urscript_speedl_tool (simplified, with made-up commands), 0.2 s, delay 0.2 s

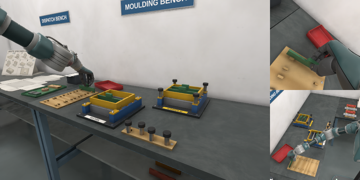R -345 291 1073, -1 100 1, 55 0 83, 6, tips 15 38 124, 21 60 126, 4 60 126, -12 53 121, -28 56 109. Base. Camera 347, -1 30 95, 100 3 0

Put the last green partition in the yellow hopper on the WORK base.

speedl(in_tool([-0.108, -0.037, -0.106, -0.01, -0.04, 0.00]), a=5)
rq_move(255)
set_thumb([0.000, 0.000, 0.000])
set_index([0.000, 0.000, 0.000])
set_middle([0.000, 0.000, 0.000])
set_ring([0.000, 0.000, 0.000])
set_little([0.000, 0.000, 0.000])
set_base([0.000, 0.000, 0.00])
